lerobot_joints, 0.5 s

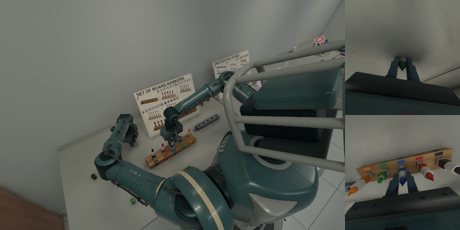R joints 100 1 -111 89 -79 70 82, 405 63 104, 0 0 -100, -3 100 0, 21. L joints 79 31 -97 62 87 -74 78, 576 239 19, 0 0 -100, 72 -69 0, 21. Torso joints 389. Base. Camera -17 331 811, 59 -38 -71, -54 -84 0
{"right_j1.pos": 100.2, "right_j2.pos": 0.8, "right_j3.pos": -111.0, "right_j4.pos": 88.8, "right_j5.pos": -78.6, "right_j6.pos": 69.9, "right_j7.pos": 82.1, "right_grip.pos": 19, "left_j1.pos": 78.8, "left_j2.pos": 31.3, "left_j3.pos": -96.8, "left_j4.pos": 62.1, "left_j5.pos": 87.0, "left_j6.pos": -74.3, "left_j7.pos": 78.0, "left_grip.pos": 19, "t1.pos": 389.2, "forward.pos": 0.0, "left.pos": 0.0, "turn_left.pos": 0.0}

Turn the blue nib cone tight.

{"right_j1.pos": 103.9, "right_j2.pos": -0.4, "right_j3.pos": -115.3, "right_j4.pos": 89.3, "right_j5.pos": -74.6, "right_j6.pos": 65.1, "right_j7.pos": 143.8, "right_grip.pos": 15, "left_j1.pos": 78.6, "left_j2.pos": 31.2, "left_j3.pos": -96.8, "left_j4.pos": 61.9, "left_j5.pos": 87.0, "left_j6.pos": -74.2, "left_j7.pos": 77.8, "left_grip.pos": 17, "t1.pos": 389.1, "forward.pos": -0.1, "left.pos": 0.0, "turn_left.pos": 0.0}
